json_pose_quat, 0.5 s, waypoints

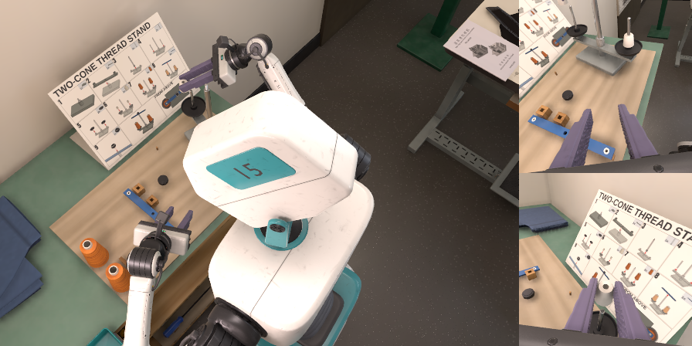R 597 -338 216, 68 51 -52, 60 -80 0, 27. L 378 -16 143, 27 -70 -66, -93 -36 0, 42. Base. Camera -78 318 1334, 25 -41 -88, -84 -54 1
{"right": {"position": [0.597, -0.338, 0.216], "rotation": [0.157, -0.828, -0.276, -0.463], "gripper": 0.027}, "left": {"position": [0.378, -0.016, 0.143], "rotation": [0.233, 0.750, -0.516, 0.343], "gripper": 0.042}, "base": [0.000, 0.000, 0.000]}

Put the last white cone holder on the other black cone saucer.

{"right": {"position": [0.583, -0.348, 0.207], "rotation": [0.155, -0.826, -0.282, -0.463], "gripper": 0.015}, "left": {"position": [0.378, -0.016, 0.144]}}
